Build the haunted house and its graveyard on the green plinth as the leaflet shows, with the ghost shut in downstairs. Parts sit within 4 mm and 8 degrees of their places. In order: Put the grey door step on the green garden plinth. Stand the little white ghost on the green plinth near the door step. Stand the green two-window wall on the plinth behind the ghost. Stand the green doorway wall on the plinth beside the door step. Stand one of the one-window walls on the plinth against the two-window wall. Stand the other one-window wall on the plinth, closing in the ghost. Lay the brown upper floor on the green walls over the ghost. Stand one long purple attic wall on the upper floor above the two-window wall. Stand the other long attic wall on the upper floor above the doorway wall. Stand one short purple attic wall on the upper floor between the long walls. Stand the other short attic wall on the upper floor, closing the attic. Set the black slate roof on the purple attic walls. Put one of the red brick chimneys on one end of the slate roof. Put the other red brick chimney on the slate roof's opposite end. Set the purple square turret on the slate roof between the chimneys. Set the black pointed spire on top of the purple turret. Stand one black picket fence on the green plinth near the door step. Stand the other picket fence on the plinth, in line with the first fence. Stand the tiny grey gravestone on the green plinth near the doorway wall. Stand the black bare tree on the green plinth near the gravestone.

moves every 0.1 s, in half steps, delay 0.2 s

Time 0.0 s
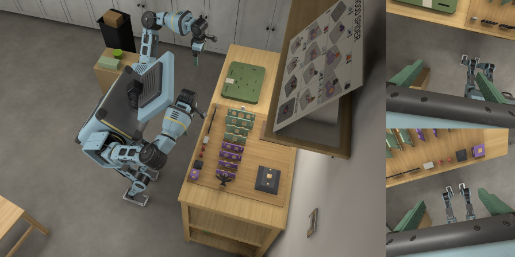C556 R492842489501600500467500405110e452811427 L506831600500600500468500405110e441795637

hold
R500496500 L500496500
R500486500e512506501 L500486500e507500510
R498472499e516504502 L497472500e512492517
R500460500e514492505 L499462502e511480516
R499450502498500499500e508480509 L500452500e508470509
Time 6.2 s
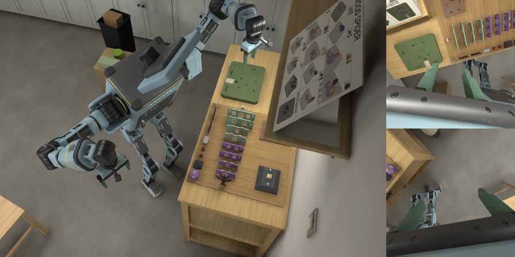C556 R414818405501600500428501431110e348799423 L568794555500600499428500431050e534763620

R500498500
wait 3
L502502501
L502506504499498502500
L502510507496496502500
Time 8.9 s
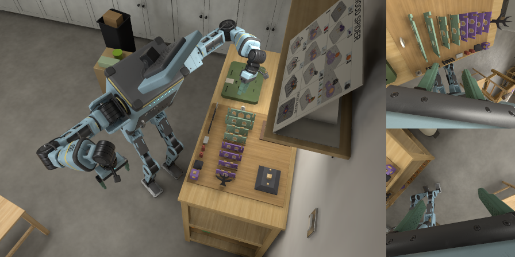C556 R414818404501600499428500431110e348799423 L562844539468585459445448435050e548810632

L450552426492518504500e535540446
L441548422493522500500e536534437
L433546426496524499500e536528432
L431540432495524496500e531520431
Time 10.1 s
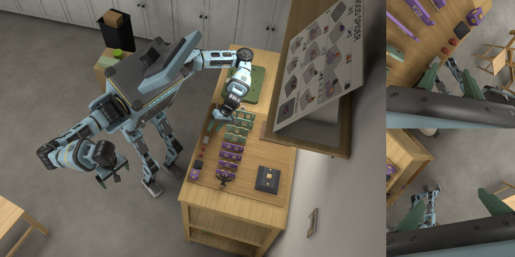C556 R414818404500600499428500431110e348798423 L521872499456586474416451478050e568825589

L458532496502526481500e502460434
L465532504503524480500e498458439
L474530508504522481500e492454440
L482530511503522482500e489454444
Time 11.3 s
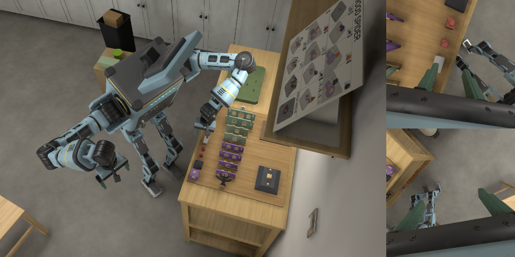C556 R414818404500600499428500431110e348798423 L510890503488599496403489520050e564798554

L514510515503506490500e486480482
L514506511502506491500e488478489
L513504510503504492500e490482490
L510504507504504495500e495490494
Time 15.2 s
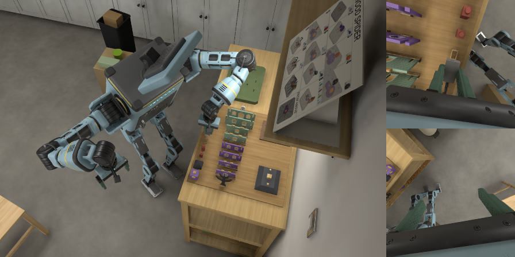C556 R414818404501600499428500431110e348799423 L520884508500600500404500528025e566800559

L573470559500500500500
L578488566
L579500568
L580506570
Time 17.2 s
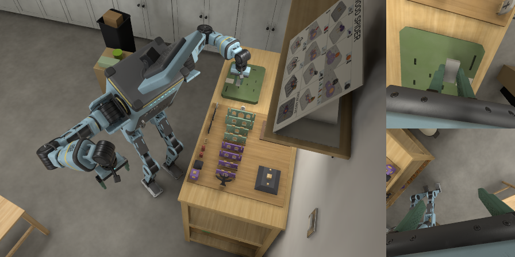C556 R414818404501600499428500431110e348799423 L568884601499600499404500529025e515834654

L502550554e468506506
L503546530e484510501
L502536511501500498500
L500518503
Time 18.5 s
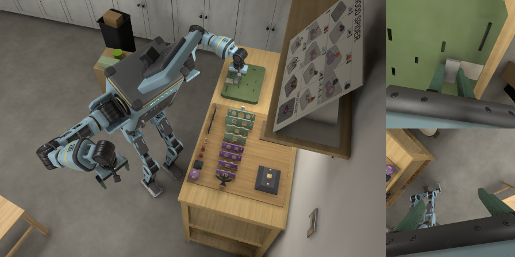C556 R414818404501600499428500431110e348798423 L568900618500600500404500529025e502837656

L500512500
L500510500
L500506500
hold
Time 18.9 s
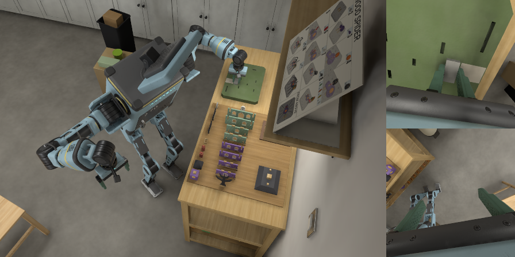C556 R414818404501600499428500431110e348798423 L568903618500600500404500529025e502837656

L500504500
L500502500
hold
hold
L500502500502500501523
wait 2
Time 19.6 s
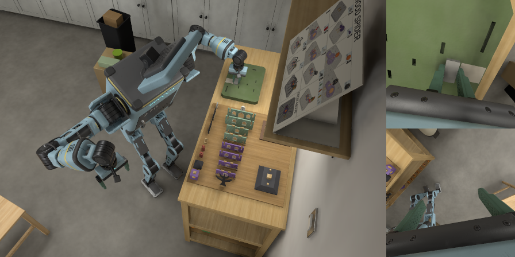C556 R414818404501600499428500431110e348798423 L568903618500600500404500529025e502837656

hold
hold
hold
L500492500e496508499
L500480500
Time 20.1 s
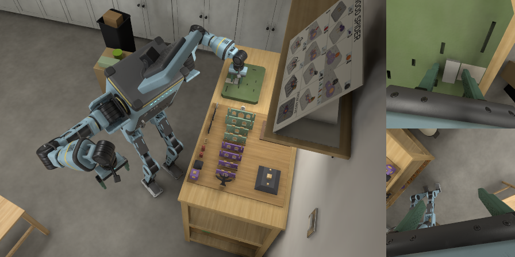C556 R414818404501600499428500431110e348798423 L568903618499600501404499529048e503837656

L501470496
L500460490
L502458477500494500500
L503462462500484500500e525500493
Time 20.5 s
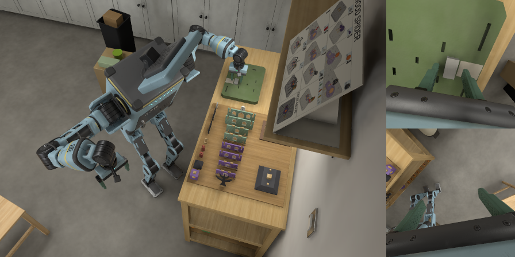C556 R414818404501600499428500431110e348799423 L568898617499600501404499529048e502837656

L505470454500474500500e529506491
L503478455500468500500e533502489
L504486458500464500500e532498491
L503490460499464502500e530504490
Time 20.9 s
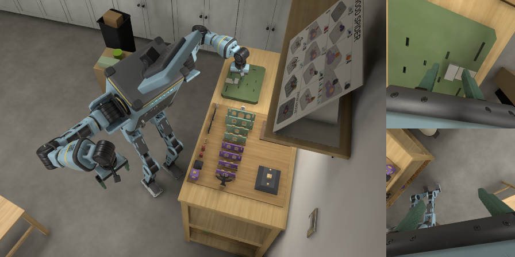C556 R414818404501600499428500431110e348798423 L569890609500600501401500515048e507837656

L503490460499464502500e530502490
L504490458500464500500e531502488
L504490458500464500500
L504492458500464500500
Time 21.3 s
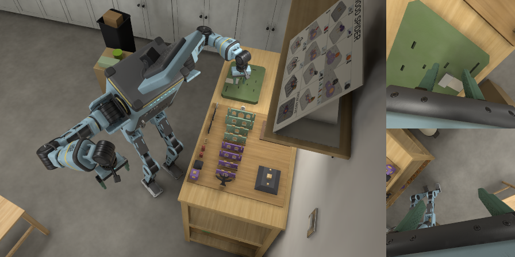C556 R414818404501600499428500431110e348799423 L570888600499600501401499487048e513837653

L504494458500464500482
L504494458500464500500
L504494458499464502500e535496483
L502496457499464502500e535494483
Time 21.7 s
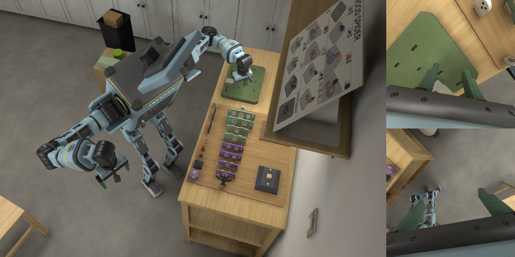C556 R414818404500600499428500431110e348798423 L571886591500600501408500461048e521835650

L504496458500464500500e535486483
L503496460500464500500e538470483
L504494458498464499500
L502498457500464500500
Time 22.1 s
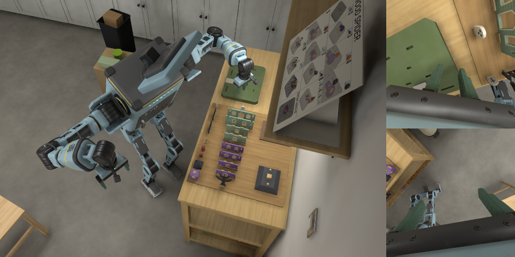C556 R414817404501600499428500431110e348798423 L572885581500600501422500438030e529833647

L505494456500464500500
L504500458499462502500
L503500460499462502500
L503500460500464500500
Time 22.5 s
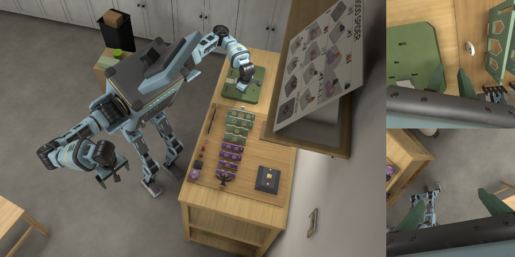C556 R414818404501600499428500431110e348799423 L573884572500600501442500419030e538827642

L503504455500468500500
L504510451500472500500
L504516458500480500500
L502522474
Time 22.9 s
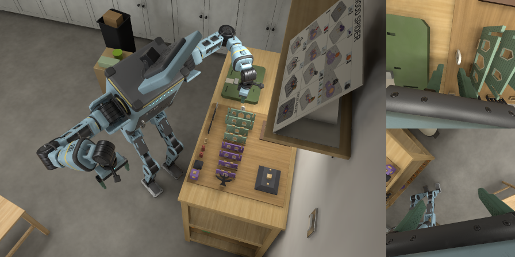C556 R414818404500600499428500431110e348799423 L573885562499600501465500406030e545822635

L500518487
L501508496
hold
L500500500
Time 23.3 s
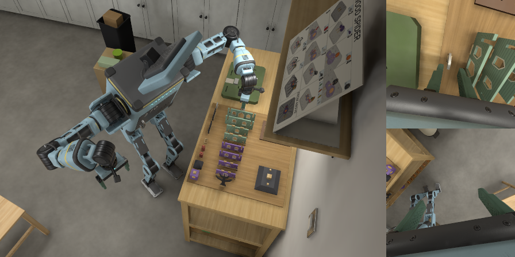C556 R414818404500600499428500431110e348799423 L574888557500600501471500404030e551819629

hold
L500508503500498500500
L501520506
L501532506
L501542506
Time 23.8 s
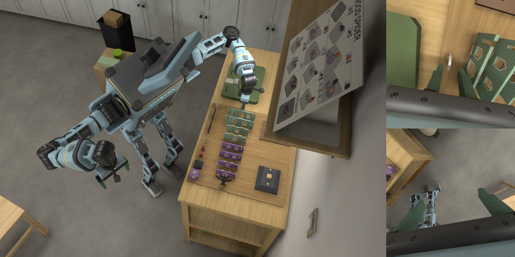C556 R414818404501600499428500431110e348799423 L574890557500600500471500404030e551819629

L500544503
L500536500
L500524500
hold
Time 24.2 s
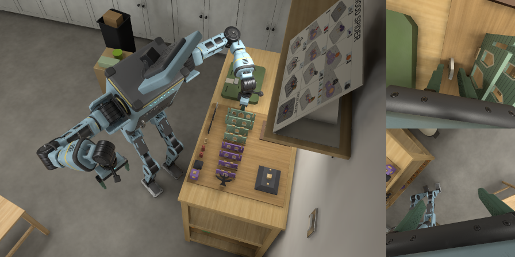C556 R414818404501600499428500431110e348799423 L574898558500600501471501404030e552819628

hold
L500500500500500500470
L500500500
hold
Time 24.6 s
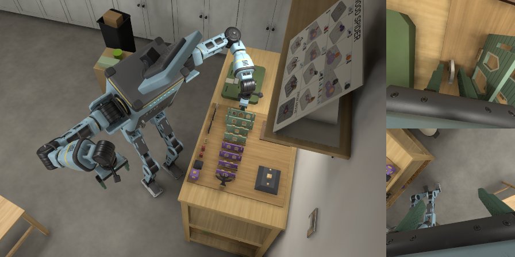C556 R414818404501600499428500431110e348799423 L574901558500600501471500404029e552819627

hold
hold
hold
L500488500
L502474501
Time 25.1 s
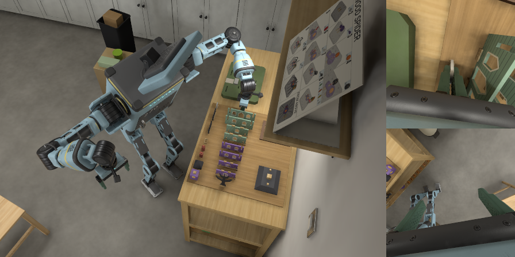C556 R414818404501600499428500431110e348799423 L574901558500600501471500404005e552819627

L502462507
L504456515
L507462528500510500500
L509470539501520498500
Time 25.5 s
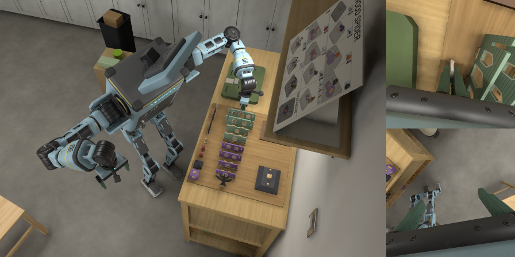C556 R414818404501600499428500431110e348799423 L574896559500600501471500404005e551820629

L509480542501528498500e473504530
L509486539500534500500
L510492537500536500500
L510494537500536500500
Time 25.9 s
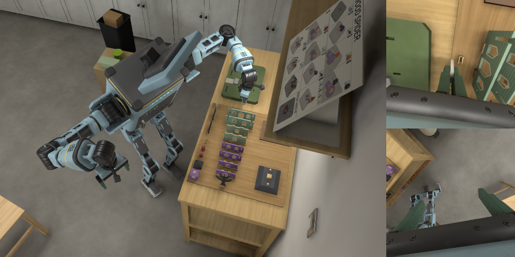C556 R414818404501600499428500431110e348798423 L576889566500600501459501409005e545821636

L510494537500536500500
L508496536500536500500
L508498536503536500500
L509498539503536500500
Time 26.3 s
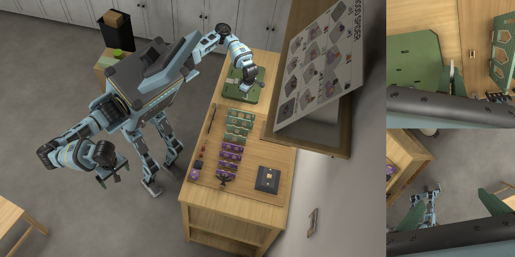C556 R414818404501600499428500431110e348798423 L578887574500600500436500423005e539823641

L509498539500536500500e475512517
L510498537500536500500e475516517
L510498537500536500500e475512517
L510500537500536500500e479502515
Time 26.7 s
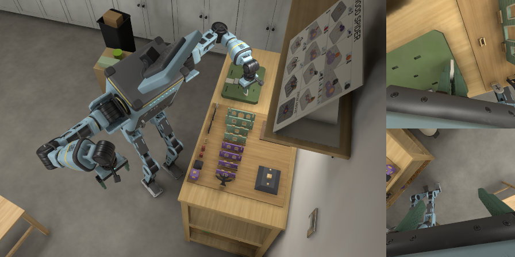C556 R414818404501600499428500431110e348798423 L579887583500600501417500444005e534824645

L508500536500536500500e480500513
L507500538500536500500e478506513
L510500537500536500500
L510502537501536498500
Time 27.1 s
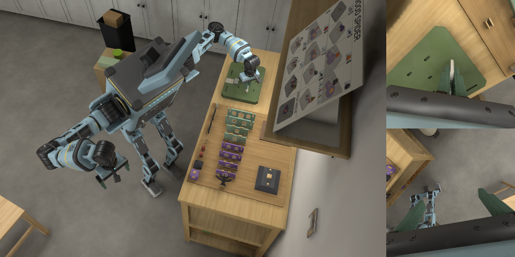C556 R414818404500600499428500431110e348799423 L581886591500600501405500468005e530826648

L508502536501536498500
L507504538500536500500
L508504536500536500500
L509506539500536500500e486504509
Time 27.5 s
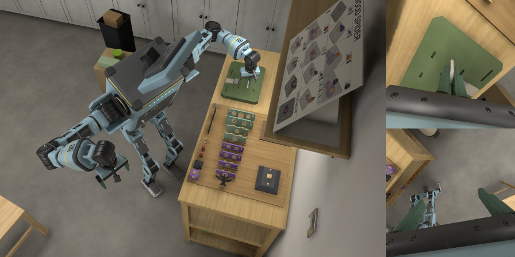C556 R414818404501600499428500431110e348798423 L583887599500600501400500495005e525826650

L511512543500532500500e486506509
L511518543500526500500e485506506
L507522530500516500500e492502504
L504524518e498502503
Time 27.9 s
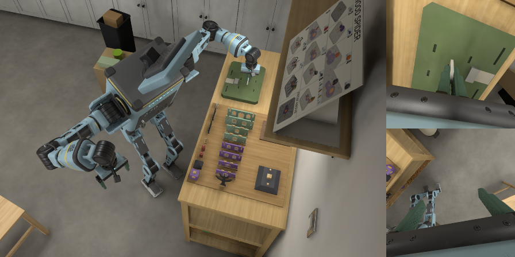C556 R414818404501600499428500431110e348799423 L585888608500600501402500521005e522826652

L502516507e500500503
Le500502500
hold
hold
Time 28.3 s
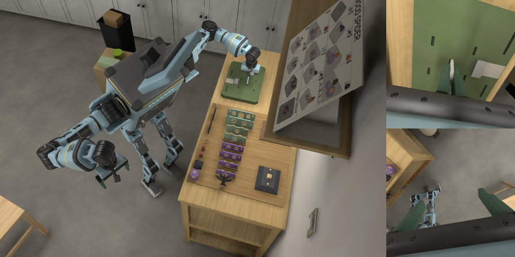C556 R414818404501600499428500431110e348798423 L586893612500600501404499528005e521827652

L498504499
L498510499
L498512499
L500512500
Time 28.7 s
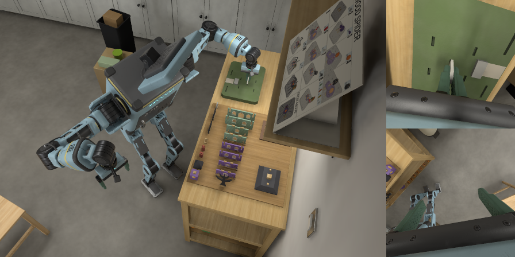C556 R414818404501600499428500431110e348799423 L586893612500600501404500528005e521827652

L500514500
L500514500
L500514500
L500512500500500500500
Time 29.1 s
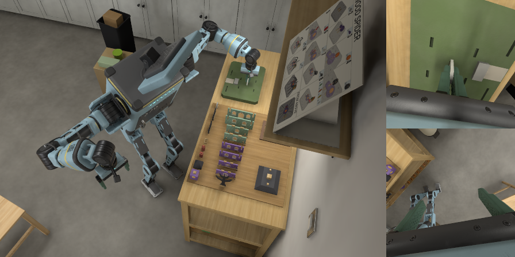C556 R414818404501600499428500431110e348799423 L586896612500600501404500528005e521827652

hold
hold
L499504502
L499502502
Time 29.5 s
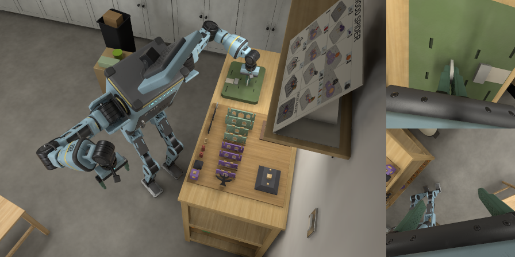C556 R414818404501600499428500431110e348799423 L586898612500600501404500528005e522827652

hold
hold
L500502500500500500523
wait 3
L500492500
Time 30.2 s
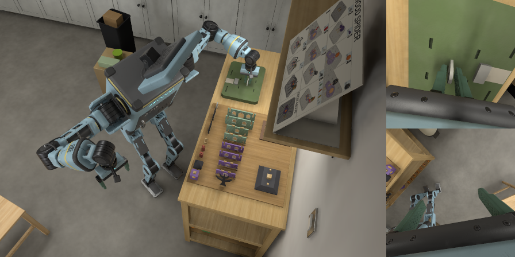C556 R414818404500600499428500431110e348799423 L586898612500600501404500528025e521827652

L500480500
L499464502
L500450500e493502502
L499444494e498506503
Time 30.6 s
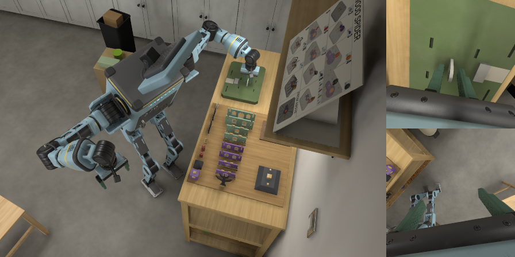C556 R414818404501600499428500431110e348799423 L586896612500600501404500528028e521827652

L495448484
L489458467500494500500
L484466448500482500500
L481476438502472501500
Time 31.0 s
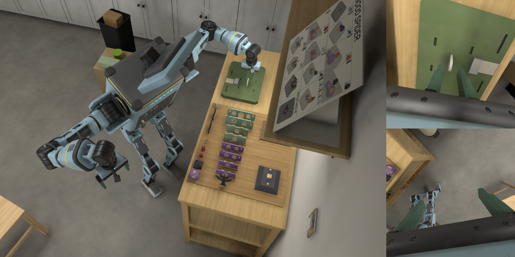C556 R414818404501600499428500431110e348798423 L585885610500600500404500528028e520827653

L480484440500468503500
L482490444499466502500e524500488
L482492444500464500500e522502487
L482494444500462500500e526498485
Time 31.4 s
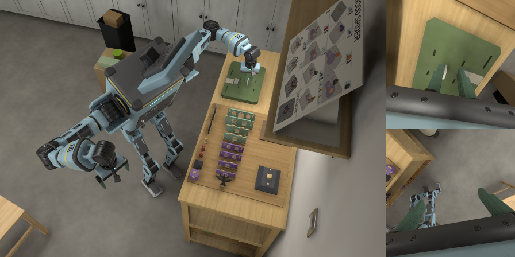C556 R414818404500600499428500431110e348798423 L582879598500600501401500510028e525825651

L482496444499462502500e526496485
L482498444499464502500
L482498444500464500500
L482498444500462500500
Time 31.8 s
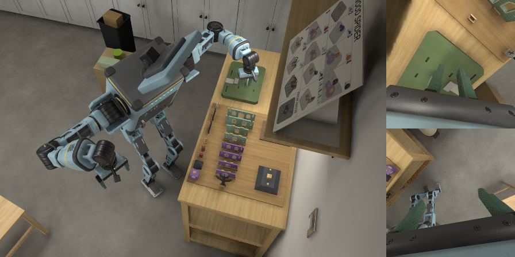C556 R414818404501600499428500431110e348798423 L578877586500600501402500482028e530825647

L482498444499464502500
L481498446499464502500
L481498446500462500500
L482498444500462500500
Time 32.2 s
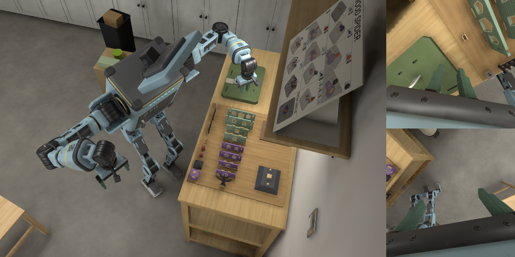C556 R414818404500600499428500431110e348798423 L574877574500600501410500456028e538822642

L482498444499464502500
L482498444499464502500
L482498444500464500500
L482500444500464500500
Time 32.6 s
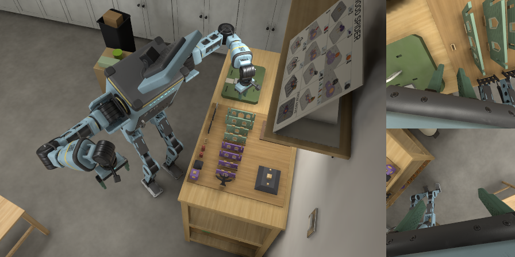C556 R414818404500600499428500431110e348798423 L570876562500600501426500433028e546819635

L482500444500462500500
L482502444498462499500
L482504444500464500500
L480508443499468502500
